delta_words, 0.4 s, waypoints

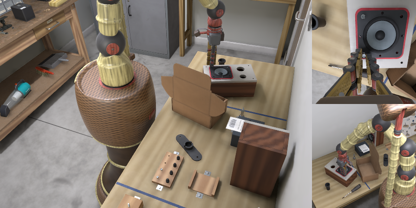R 231 792 1195, -1 100 -1, -2 -1 -100, 7. Base. Camera 935, -5 66 75, 100 7 0

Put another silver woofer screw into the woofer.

R left 1 down 11 close 7 B501501499
